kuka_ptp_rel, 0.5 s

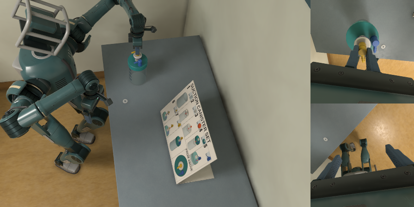R joints 146 39 -113 100 -47 98 -125, 377 -176 347, 0 0 -100, 0 -100 0, 110. L joints 127 62 -103 112 113 -102 74, 382 283 248, -1 0 -100, 40 -91 0, 19. Torso joints 319. Base. Camera 815 -758 1502, -15 51 -84, 94 35 4

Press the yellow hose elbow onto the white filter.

R: PTP_REL {A1 -0.05, A2 0.01, A3 -0.02, A4 0.07, A5 -0.05, A6 -0.08, A7 0.02}
L: PTP_REL {A1 -0.20, A2 0.09, A3 -0.01, A4 0.01, A5 -0.16, A6 0.08, A7 -0.10}
L: GRIP(0.3)
